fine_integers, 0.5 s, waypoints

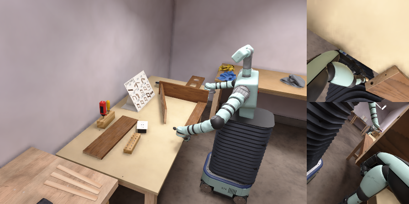R 369 -315 708, -12 28 -95, 7 96 27, 36, tips 13 -14 102, 17 35 53, 5 34 54. L 376 326 734, -5 -99 -15, 24 -16 96, 0, tips 12 -36 104, 18 -42 105, 3 -49 105. Base. Camera 88 1754 1787, 35 -81 -47, -91 -41 4
36866,-31545,70758,-741,-29807,-4199,3573,1340,-1392,10200,1729,3508,5325,463,3373,5360,37580,32628,73446,17197,1717,-2270,0,1217,-3614,10423,1798,-4247,10478,285,-4860,10537,0,0,0

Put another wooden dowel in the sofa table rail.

36871,-30715,70781,-744,-29805,-4209,3517,1332,-1400,10212,1732,3482,5341,465,3375,5352,37771,31746,73360,16583,1310,-2607,0,1331,-4220,10221,1750,-3939,10357,393,-4568,10367,-11,-20,-1
